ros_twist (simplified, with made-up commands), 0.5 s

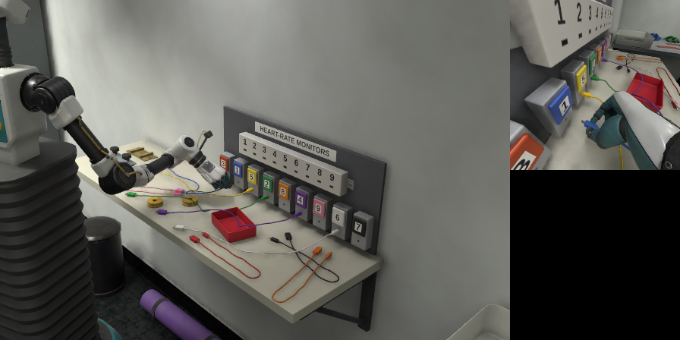R 447 -562 916, 49 -21 -84, -39 -92 0, 1, tips 17 35 124, 16 57 124, 7 45 62, -11 43 56, -22 42 51. Base. Camera -1240 -1462 1829, 83 38 -41, 42 -91 1

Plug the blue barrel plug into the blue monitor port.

twist: {linear: {x: 0.047, y: -0.004, z: -0.003}, angular: {x: -0.01, y: -0.02, z: -0.03}}
gripper: {position: 0.000}
thumb: {thumb_x: 0.000, thumb_y: 0.000, thumb_z: 0.000}
index: {index_x: 0.000, index_y: 0.000, index_z: 0.000}
middle: {middle_x: 0.000, middle_y: 0.000, middle_z: 0.000}
ring: {ring_x: 0.000, ring_y: 0.000, ring_z: 0.000}
little: {little_x: 0.000, little_y: 0.000, little_z: 0.000}
cmd_vel: {linear: {x: 0.000, y: 0.000}, angular: {z: 0.000}}
